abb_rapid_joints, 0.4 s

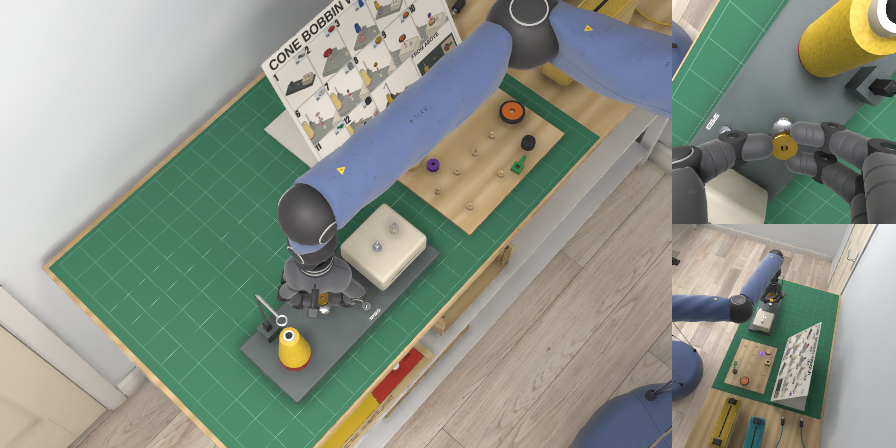R joints 92 14 -98 77 -83 2 144, 865 24 913, 1 0 -100, 99 16 1, 12, tips 0 -21 159, 15 15 160, -15 13 160. Torso joints 708. Base. Camera 603 506 2366, 18 -39 -90, -95 -30 -6
MoveAbsJ [91.5,13.6,-97.6,76.5,-83.1,2.4,144.0], vmax, fine, tool0;
g_MoveTo 12.1;
Set_thumb [0.0,-20.8,158.6];
Set_index [15.2,15.0,159.6];
Set_middle [-15.2,12.6,159.7];
Set_torso [707.8];
Set_base [0.0,0.0,0.0];

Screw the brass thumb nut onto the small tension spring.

MoveAbsJ [93.1,12.9,-101.1,76.3,-80.3,4.7,143.7], vmax, fine, tool0;
g_MoveTo 13.5;
Set_thumb [0.0,-22.1,158.4];
Set_index [15.2,16.4,159.6];
Set_middle [-15.2,14.2,159.9];
Set_torso [716.1];
Set_base [0.1,0.0,0.0];
